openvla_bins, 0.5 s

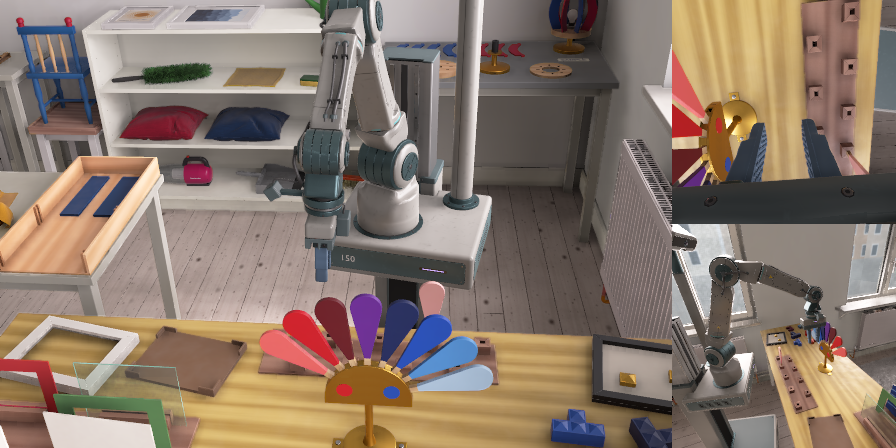R -23 78 1309, -1 86 50, 12 -50 86, 31. Base. Camera 1025, -4 -86 -51

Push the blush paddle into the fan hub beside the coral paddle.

207 122 181 135 100 175 72 128 128 128
